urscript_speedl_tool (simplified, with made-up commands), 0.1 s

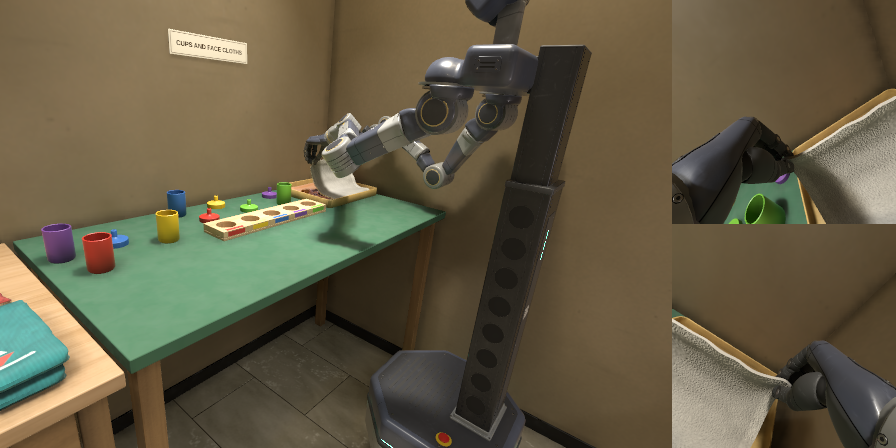R 71 256 1663, -29 94 19, -73 -34 59, 0, tips 17 39 125, 22 55 127, 3 49 126, -12 46 122, -28 49 110. L -70 255 1489, -24 94 25, 73 35 -59, 0, tips 15 -42 126, 22 -56 127, 4 -51 127, -12 -47 122, -28 -49 109. Base. Camera 417, 2 33 94, 100 -7 0

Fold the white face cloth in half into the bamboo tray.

right: speedl(in_tool([-0.006, 0.030, 0.049, 0.03, 0.01, 0.00]), a=5)
right: rq_move(255)
right: set_thumb([0.000, 0.000, 0.000])
right: set_index([0.000, 0.000, 0.000])
right: set_middle([0.000, 0.000, 0.000])
right: set_ring([0.000, 0.000, 0.000])
right: set_little([0.000, 0.000, 0.000])
left: speedl(in_tool([-0.002, -0.031, 0.050, 0.00, 0.00, 0.00]), a=5)
left: rq_move(255)
left: set_thumb([0.000, 0.000, 0.000])
left: set_index([0.000, 0.000, 0.000])
left: set_middle([0.000, 0.000, 0.000])
left: set_ring([0.000, 0.000, 0.000])
left: set_little([0.000, 0.000, 0.000])
set_base([0.000, 0.000, 0.00])
